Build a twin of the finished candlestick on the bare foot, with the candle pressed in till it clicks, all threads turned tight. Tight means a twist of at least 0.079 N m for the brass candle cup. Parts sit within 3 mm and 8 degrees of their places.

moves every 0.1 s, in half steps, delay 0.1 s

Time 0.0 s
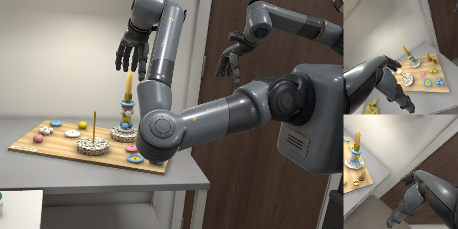C518 R558577592501600500464500593096t517487622i529606624m506607625r482607621e653536593 L480567537499600501537501407096t517513622i529394623m506393625r482393621e501581450

hold
B505500494
B519500480
L500502506 B533499464
R500508515 L499504517 B541498454
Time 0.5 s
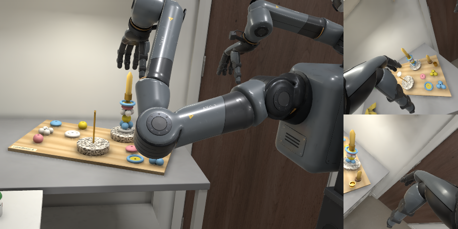C518 R561576600501600501469499595096t517487622i529606624m506607625r482607621e656536599 L481567550499600502532502405096t517513622i529394623m506393625r482393621e497581464

R502508516 B540498456
B530499469
B513500488
R498490480 L502494477
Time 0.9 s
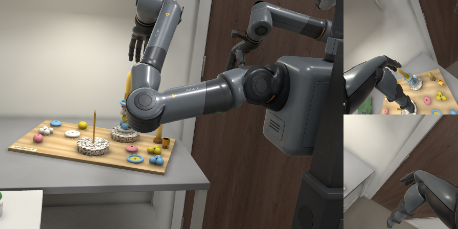C518 R570578623501600499478501598096t517487622i529606623m506607625r482607621e663536606 L484568582500600499522499402096t517513622i529394623m506393625r482393621e491581487

hold
R501494487
hold
hold
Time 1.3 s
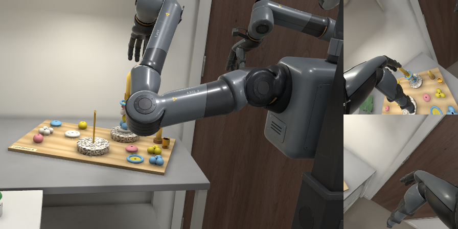C518 R569576617501600501477499597096t517487622i529606623m506607625r482607621e663536607 L484567575500600501523501403096t517513622i529394623m506393625r482393621e491581487

L500502506
hold
hold
hold
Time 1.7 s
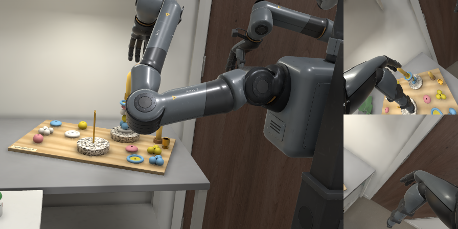C518 R569577619501600500478500597096t517487622i529606623m506607625r482607621e663536607 L484567577500600501523501403096t517513622i529394623m506393625r482393621e491581487

hold
Lm500507500r500502500
Lm500533495r502520501
Li500501500m500555474r504551488
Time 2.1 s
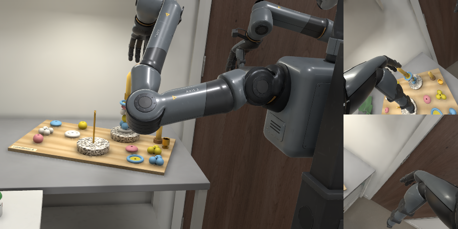C518 R569577620501600500478500598096t517487622i529606623m506607625r482607621e663536607 L484568578500600500522501403096t517513622i529394623m506405624r483399622e491581487

Lm500551458r505562459
Lm500529461r503544450
hold
Lm500503492r500502485
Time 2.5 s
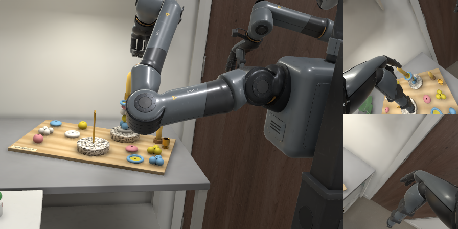C518 R569577619501600500478500598096t517487622i529606623m506607625r482607621e663536607 L484568577500600501522501403071t517513622i529395624m506455583r487460578e491581487

Lm500501494r500500494
L496500501t500497501i499508502m500500496r500499495
L473500508t500492502i499513502
L444504516501496498500t500489502i499515501
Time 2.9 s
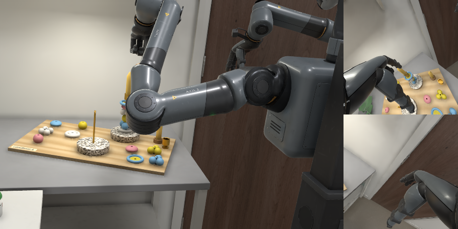C518 R569577619501600500478500598096t517487622i529606623m506607625r482607621e663536607 L481567578499600501523501403064t517510623i528402625m506456575r487460567e491581488

L417520523502490491500t500489501i499510500
L404536527502484487500t500490500i500503500
L401550526504480484500t500497500i500503500
L405560525503478482500t500485501i499517499m500500497r500500498
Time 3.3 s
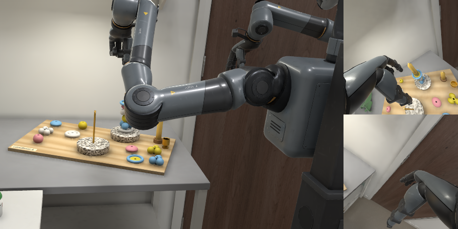C518 R569577619501600500478500598096t517487622i529606623m506607625r482607621e663536607 L464573583507600502531499405048t517498624i527411625m506456575r487460567e490579490

L411570523505478482500t500498500i500501500m500500499r500499500
L415576522506478484500t500488499i499509499m500500499r500500499e498506515
L419582521506478486500t500505499i501491500m500500502r500500501e499510517
L425586521508476485500m500500501e500518523
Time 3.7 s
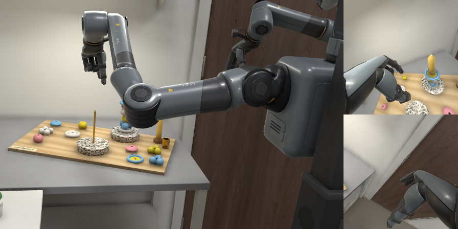C518 R569577619501600500478500598096t517487622i529606623m506607625r482607621e663536607 L443591589522597508548496412034t517489624i527420625m506456574r487460566e489580495

L431592520508476485500
L437596518508478485500
L446600515509480487500
L454600513507482490500
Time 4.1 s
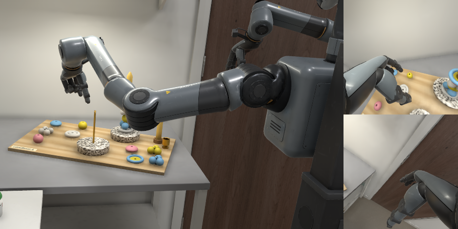C518 R569577619501600500478500598096t517487622i529606623m506607625r482607621e663536607 L429612593532593517561494421045t517496624i527412625m506456575r487460567e490586502

L467592509507488494500
L479580506505492496500
L490558503
L497536503
